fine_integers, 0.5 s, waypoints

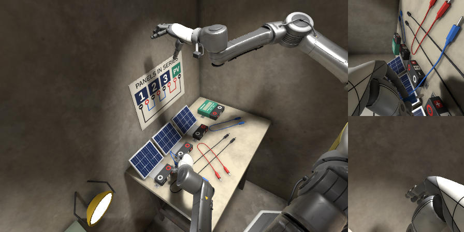R 787 162 594, 73 17 -66, 61 28 74, 104, tips 9 -10 133, 25 112 135, 7 113 135, -11 113 131. L 586 327 108, 72 21 -67, -28 96 0, 0, tips 18 -39 122, 19 -62 123, 7 -48 68, -11 -46 60. Base. Camera 124 628 915, 61 -43 -66, -64 -76 -10
78735,16247,59439,13886,20199,8162,10370,876,-998,13307,2489,11228,13491,651,11270,13534,-1136,11310,13134,58647,32721,10800,-3233,22818,1437,0,1780,-3886,12157,1930,-6163,12269,684,-4834,6809,-1089,-4612,6039,0,0,0

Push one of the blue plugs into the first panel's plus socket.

78711,16262,59454,13894,20200,8170,10370,877,-993,13308,2491,11221,13493,654,11266,13535,-1140,11305,13136,64327,34128,8872,-3003,19666,2024,0,1980,-5886,11255,2301,-4253,11141,683,-4838,6803,-1087,-4562,6039,0,-1,-5
